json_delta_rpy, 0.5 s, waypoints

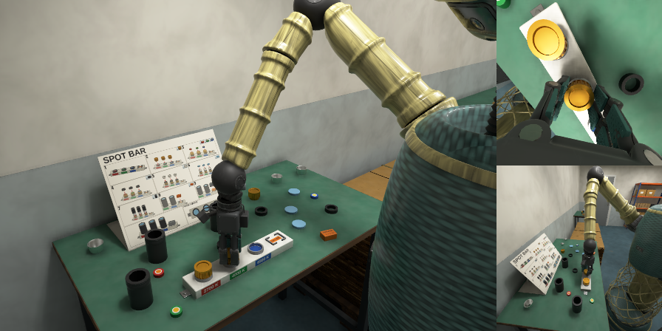R 575 -50 863, 1 0 -100, 42 -91 0, 44. Base. Camera 111 634 1496, 47 -78 -41, -86 -51 0

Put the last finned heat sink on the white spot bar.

{"arm": {"position": {"x": 0.3, "y": -0.5, "z": 4.4}, "grip": 0.52}}
